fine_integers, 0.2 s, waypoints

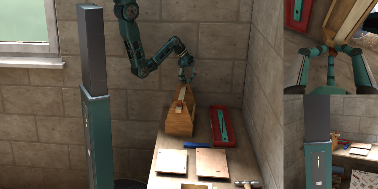R 453 13 218, 2 -2 -100, -82 57 -3, 29, tips 0 -22 152, 20 12 152, -20 12 153. Base. Camera -508 -1660 921, 34 86 -38, 93 -38 -1
45319,1330,21785,-14428,27784,-497,2878,0,-2196,15230,1993,1151,15216,-1999,1154,15264,0,0,0

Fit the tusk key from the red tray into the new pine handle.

45319,1330,23785,-14438,27795,-364,2888,0,-2223,15252,1930,1147,15184,-2052,1138,15244,-51,0,0
